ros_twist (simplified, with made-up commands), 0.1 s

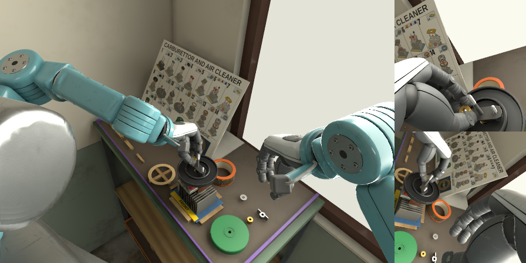R 400 -304 265, 0 0 -100, 84 54 0, 23, tips 15 28 124, 23 65 125, 7 65 126. L 484 -112 165, 5 -24 -97, -100 1 -5, 6, tips 19 -38 123, 23 -59 124, 6 -59 123. Base. Camera 82 -282 620, 71 28 -64, 40 -92 4

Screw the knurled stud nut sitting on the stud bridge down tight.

right_twist: {linear: {x: 0.000, y: 0.000, z: 0.000}, angular: {x: 0.00, y: 0.00, z: 0.00}}
right_gripper: {position: 0.023}
right_thumb: {thumb_x: 0.000, thumb_y: 0.000, thumb_z: 0.000}
right_index: {index_x: 0.000, index_y: 0.000, index_z: 0.000}
right_middle: {middle_x: 0.000, middle_y: 0.000, middle_z: 0.000}
left_twist: {linear: {x: 0.004, y: 0.006, z: -0.005}, angular: {x: 0.03, y: 0.00, z: -1.83}}
left_gripper: {position: 0.000}
left_thumb: {thumb_x: -0.007, thumb_y: 0.022, thumb_z: 0.015}
left_index: {index_x: 0.000, index_y: 0.000, index_z: 0.000}
left_middle: {middle_x: 0.002, middle_y: -0.005, middle_z: 0.014}
cmd_vel: {linear: {x: 0.000, y: 0.000}, angular: {z: 0.00}}
